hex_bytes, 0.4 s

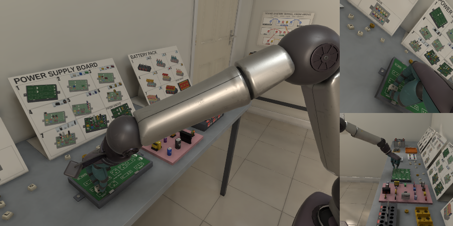R -182 424 403, -2 100 2, -77 -2 64, 1, tips 15 35 124, 16 57 125, 7 45 63, -10 43 56, -22 41 51. Base. Camera 1251, 1 45 89, 100 -2 0

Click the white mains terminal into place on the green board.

7FC7BE84374B7F7808FFF800800800800800800800800800800800800800800800800800800
